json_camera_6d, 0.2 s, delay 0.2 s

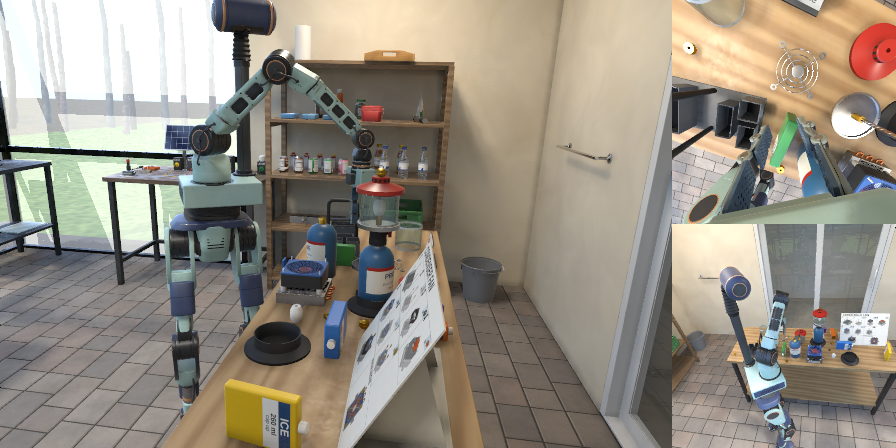R 79 -15 1635, -4 97 26, 48 24 -84, 46. Base. Camera 573, 3 -96 -26
{"arm": {"position": [0.079, -0.015, 1.635], "rotation": [0.878, -0.089, 0.471, 0.477, 0.243, -0.844], "gripper": 0.046}, "base": [0.000, 0.000, 0.000]}

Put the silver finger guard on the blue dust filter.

{"arm": {"position": [0.159, 0.044, 1.640], "rotation": [0.995, 0.005, 0.099, 0.095, 0.255, -0.962], "gripper": 0.046}, "base": [0.000, 0.000, 0.000]}
